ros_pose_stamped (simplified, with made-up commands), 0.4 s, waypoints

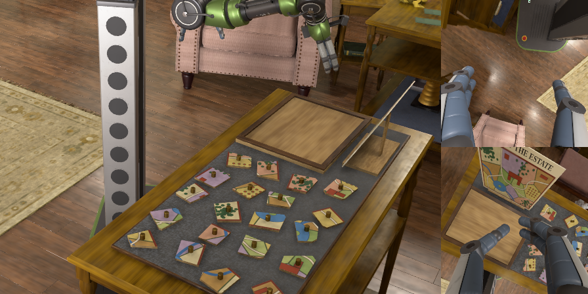R 516 -299 1082, 40 -8 -91, 6 -99 11, 15, tips 0 -17 145, 12 15 147, -12 15 147. L 129 221 936, 16 0 -99, -99 0 -16, 126, tips 0 75 145, 12 -74 147, -12 -74 147. Base. Camera 217 -2001 1826, 0 85 -52, 100 3 6
right_pose: {position: {x: 0.5156, y: -0.2991, z: 1.0824}, orientation: {x: 0.977, y: 0.039, z: 0.202, w: 0.048}}
right_gripper: {position: 0.0146}
right_thumb: {thumb_x: 0.0000, thumb_y: -0.0166, thumb_z: 0.1454}
right_index: {index_x: 0.0115, index_y: 0.0151, index_z: 0.1467}
right_middle: {middle_x: -0.0115, middle_y: 0.0151, middle_z: 0.1467}
left_pose: {position: {x: 0.1286, y: 0.2211, z: 0.9364}, orientation: {x: -0.704, y: 0.705, z: -0.057, w: 0.056}}
left_gripper: {position: 0.1261}
left_thumb: {thumb_x: 0.0000, thumb_y: 0.0752, thumb_z: 0.1454}
left_index: {index_x: 0.0115, index_y: -0.0741, index_z: 0.1465}
left_middle: {middle_x: -0.0115, middle_y: -0.0741, middle_z: 0.1465}
base: {forward: 0.0000, left: 0.0000, turn_left: 0.000}

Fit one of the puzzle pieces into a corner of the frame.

right_pose: {position: {x: 0.4573, y: -0.3767, z: 1.0741}, orientation: {x: 0.975, y: -0.154, z: 0.161, w: 0.006}}
right_thumb: {thumb_x: 0.0000, thumb_y: -0.0164, thumb_z: 0.1456}
right_index: {index_x: 0.0115, index_y: 0.0146, index_z: 0.1462}
right_middle: {middle_x: -0.0115, middle_y: 0.0146, middle_z: 0.1462}
left_pose: {position: {x: 0.1284, y: 0.2204, z: 0.9367}, orientation: {x: -0.704, y: 0.705, z: -0.057, w: 0.057}}
base: {forward: 0.0000, left: -0.0002, turn_left: 0.000}
